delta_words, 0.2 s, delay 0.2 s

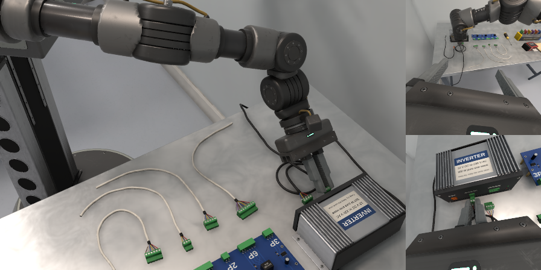R 215 787 624, 36 70 -61, -86 -1 -52, 9. L -25 538 1038, 22 44 -87, -98 10 -20, 110. Camera 824, -2 71 70, 100 3 0

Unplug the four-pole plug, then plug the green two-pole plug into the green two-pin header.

R right 3 down 1 near 4 tipnear 1 tipright 1 close 9 L right 0
